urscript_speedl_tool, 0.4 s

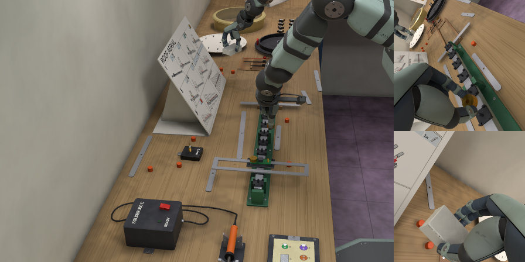R 103 713 1834, 0 100 0, -74 0 67, 32, tips 13 16 105, 20 61 105, 5 61 105, -9 36 47. L 178 717 1242, -1 100 0, -8 0 -100, 7, tips 13 -26 104, 13 -53 105, 5 -37 53, -9 -36 47. Base. Camera 1638, -2 51 86, 100 5 0

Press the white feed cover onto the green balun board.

speedl(in_tool([0.000, 0.001, 0.000, 0.00, 0.00, 0.00]), a=5) # right
rq_move(200) # right
set_thumb([0.000, 0.000, 0.000]) # right
set_index([0.000, 0.000, 0.000]) # right
set_middle([0.000, 0.000, 0.000]) # right
set_ring([0.000, 0.000, 0.000]) # right
speedl(in_tool([0.000, -0.001, 0.000, 0.00, 0.00, 0.00]), a=5) # left
rq_move(255) # left
set_thumb([0.000, 0.000, 0.000]) # left
set_index([0.000, 0.000, 0.000]) # left
set_middle([0.000, 0.000, 0.000]) # left
set_ring([0.000, 0.000, 0.000]) # left
set_base([0.019, 0.253, -0.188])
